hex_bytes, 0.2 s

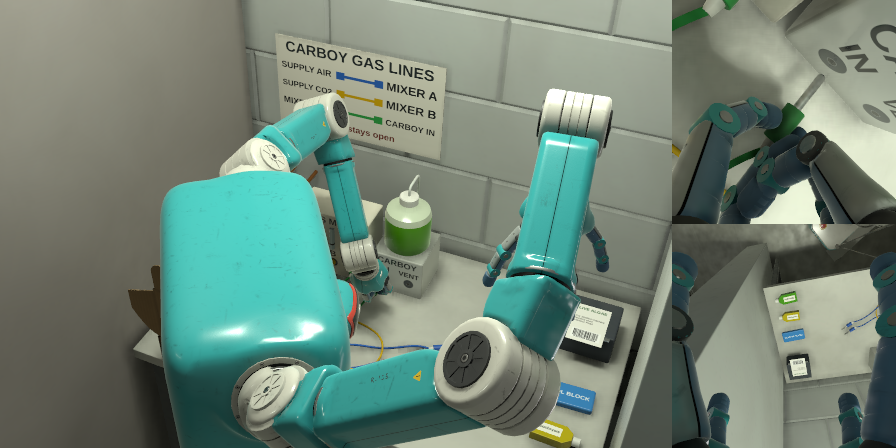R 248 718 788, 0 100 0, -17 0 99, 126, tips 0 -73 123, 72 0 123, 0 72 123, -72 0 123. L 69 1376 1454, 19 89 42, 36 -46 81, 0, tips 0 -23 80, 11 0 121, 0 6 96, -11 0 121. Base. Camera 1426, -1 63 78, 100 2 0

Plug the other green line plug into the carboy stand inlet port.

80080080080080080000080080080080080080080080080080080080080483384A7AD7F1817FFF800800800800800800800800800800800800800800800
